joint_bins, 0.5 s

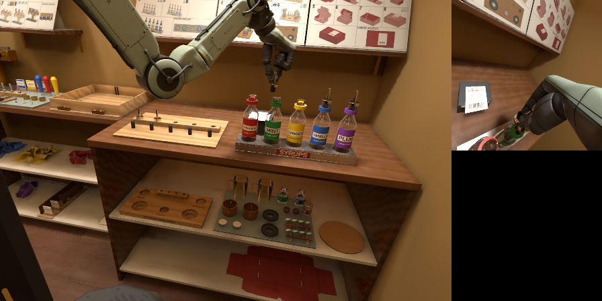R joints 11 27 103 -4 -91 6, 709 -117 274, 4 -1 -100, 95 -31 4, 0, tips 20 45 148, 22 66 150, 8 54 76, -13 52 67. Torso joints 787. Base. Camera -76 -617 439, 66 60 -45, 69 -72 4

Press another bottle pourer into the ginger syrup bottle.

156 150 86 147 149 104 0 128 128 128 128 128 128 128 128 128 128 128 128 128 128 128 128
